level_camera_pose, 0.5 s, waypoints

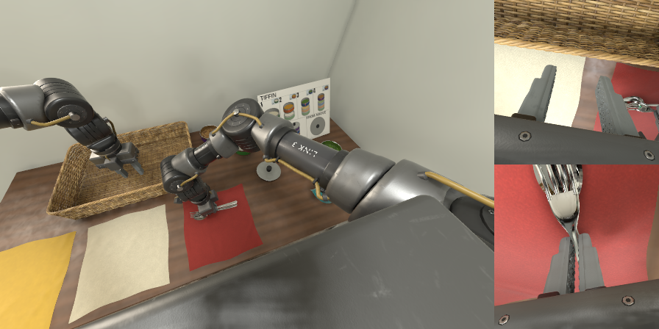R -135 671 271, 20 98 7, -34 0 94, 6. L -404 504 334, 0 100 0, 97 0 26, 42. Base. Camera 716, 0 81 59, 100 0 0
R466668318520598507466500594006 L399626333500600500597500526042 B500500500

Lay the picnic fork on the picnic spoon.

R466671317520598507466500594004 L399626334
